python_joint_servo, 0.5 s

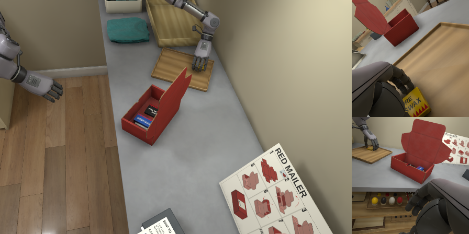R joints -25 -2 133 35 -88 -25, 268 -134 133, -23 30 -93, 80 60 0, 39, tips 15 19 125, 23 73 126, 5 74 126, -13 74 121, -34 74 109. L joints 19 44 38 83 -74 -105, 382 585 20, 3 2 -100, -55 83 0, 62, tips 14 -8 124, 24 -86 125, 5 -86 125, -14 -86 122, -36 -87 110. Torso joints 678. Base. Camera 1080 -271 986, -40 45 -80, 62 78 12
right.servo_j([-0.429, -0.042, 2.326, 0.615, -1.540, -0.443])
right.gripper.move(0.039)
right.move_thumb(0.015, 0.019, 0.125)
right.move_index(0.023, 0.073, 0.126)
right.move_middle(0.005, 0.074, 0.126)
right.move_ring(-0.013, 0.074, 0.121)
right.move_little(-0.034, 0.074, 0.109)
left.servo_j([0.335, 0.767, 0.665, 1.444, -1.291, -1.826])
left.gripper.move(0.062)
left.move_thumb(0.014, -0.008, 0.124)
left.move_index(0.024, -0.086, 0.125)
left.move_middle(0.005, -0.086, 0.125)
left.move_ring(-0.014, -0.086, 0.122)
left.move_little(-0.036, -0.087, 0.110)
torso.move(0.678)
base.move(0.000, 0.000, 0.000)

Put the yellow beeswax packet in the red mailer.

right.gripper.move(0.040)
right.move_ring(-0.013, 0.074, 0.122)
left.servo_j([0.333, 0.768, 0.668, 1.443, -1.290, -1.824])
left.gripper.move(0.034)
left.move_thumb(0.015, -0.020, 0.124)
left.move_index(0.023, -0.073, 0.126)
left.move_middle(0.005, -0.074, 0.125)
left.move_ring(-0.013, -0.073, 0.122)
left.move_little(-0.033, -0.074, 0.109)
